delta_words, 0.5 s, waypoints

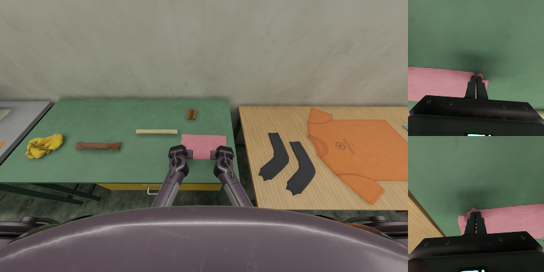R 88 747 354, -2 93 38, -100 -2 0, 2. L -115 747 359, 1 92 38, -100 1 1, 2. Base. Head 0 56. Camera 1643, 0 83 56, 100 0 0

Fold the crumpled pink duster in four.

R left 7 up 15 away 8 tipright 1 close 2 L right 9 up 15 away 8 tipaway 0 open 1 B500500500
